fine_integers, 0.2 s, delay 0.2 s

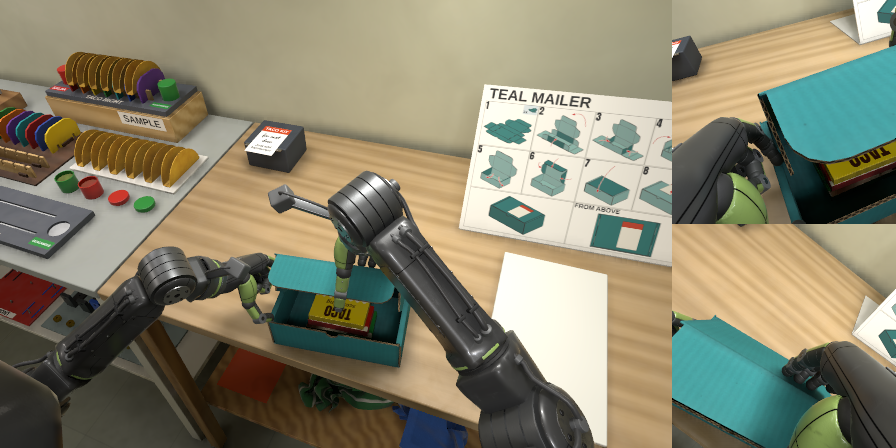R 493 -20 1027, -22 13 -97, 97 13 -20, 91, tips 15 -6 124, 21 99 125, 4 100 125, -12 100 121, -28 100 105. L 489 117 919, 5 -42 -91, -99 -11 0, 36, tips 15 -12 118, 16 -82 118, 6 -44 74, -10 -40 66, -21 -39 60. Base. Camera 80 -206 1580, 65 31 -69, 37 -93 -7
49323,-2008,102654,-19219,-21628,724,9057,1469,-580,12421,2133,9935,12548,393,10018,12499,-1225,9988,12133,-2774,9955,10484,48852,11658,91864,21019,-18793,4655,3588,1482,-1196,11753,1562,-8202,11822,627,-4364,7445,-1001,-4016,6594,-2129,-3918,5951,0,0,0

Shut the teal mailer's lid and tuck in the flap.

48527,-2186,102028,-18974,-21254,1360,8901,1465,-570,12424,2056,9880,12573,444,9759,12582,-1228,9945,12143,-2847,9983,10473,48931,11724,90805,21031,-18657,4308,4302,1468,-1191,11648,1235,-9704,11914,626,-4363,7452,-1009,-3990,6669,-2084,-3889,6014,-1,8,-3
